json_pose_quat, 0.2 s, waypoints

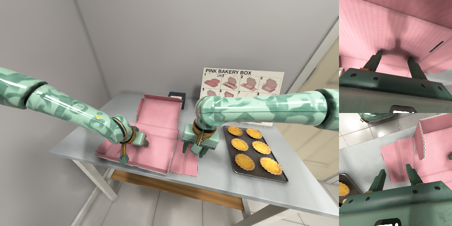R 469 -19 71, 2 12 -99, 3 99 12, 55. L 506 230 18, 46 -1 -89, 1 100 0, 70. Base. Head 12 37. Camera 197 17 458, 78 16 -61, 20 -98 0
{"right": {"position": [0.469, -0.019, 0.071], "rotation": [0.008, 0.014, 0.998, 0.061], "gripper": 0.055}, "left": {"position": [0.506, 0.230, 0.018], "rotation": [0.239, 0.006, 0.971, -0.002], "gripper": 0.070}, "base": [0.000, 0.000, 0.000], "head": [0.205, 0.651]}

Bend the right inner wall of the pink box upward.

{"right": {"position": [0.484, -0.031, 0.039], "rotation": [0.008, 0.014, 0.999, 0.045]}, "left": {"position": [0.507, 0.232, 0.006], "rotation": [0.232, 0.008, 0.973, -0.004]}}
